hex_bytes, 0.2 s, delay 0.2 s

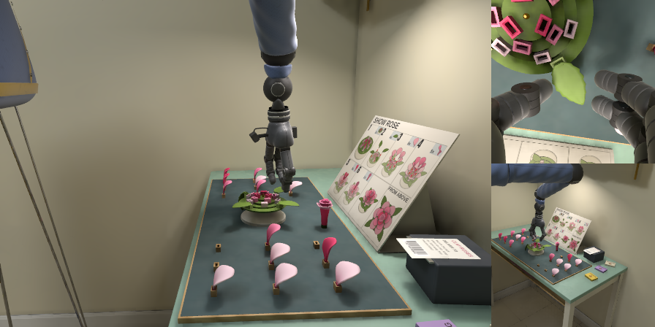R 98 274 929, 5 99 11, -25 -9 96, 43, tips 0 -34 177, 15 32 178, -15 32 178. Base. Camera 1174, 0 23 97, 100 2 0

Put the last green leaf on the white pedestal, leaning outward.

96185C79F9C46DBA5EB74800800800800800800800800800800800800
